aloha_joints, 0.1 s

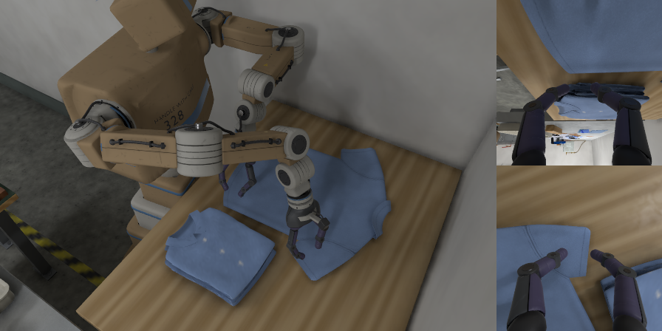R joints 111 4 -122 67 -71 7 -83, 552 -204 868, 30 -20 -93, -56 -83 0, 36, tips 0 -27 146, 0 26 147. L joints 96 -2 -91 101 -61 -1 8, 292 -99 867, -5 -45 -89, 100 -9 0, 33, tips 0 26 146, 0 -23 146. Torso joints 416. Base. Camera 622 -723 1744, -28 61 -74, 92 39 -2
[1.681, -0.043, -1.591, 1.758, -1.067, -0.013, 0.146, 0.26, 0.000, 0.026, 0.146, 0.000, -0.023, 0.146, 1.930, 0.067, -2.132, 1.171, -1.233, 0.117, -1.447, 0.28, 0.000, -0.027, 0.146, 0.000, 0.026, 0.147, 0.416, 0.000, 0.000, 0.000]

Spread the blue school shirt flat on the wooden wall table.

[1.670, -0.072, -1.608, 1.731, -1.065, -0.029, 0.145, 0.28, 0.000, 0.026, 0.146, 0.000, -0.026, 0.147, 1.908, 0.057, -2.140, 1.154, -1.220, 0.106, -1.443, 0.28, 0.000, -0.026, 0.147, 0.000, 0.026, 0.147, 0.416, 0.000, 0.000, 0.001]
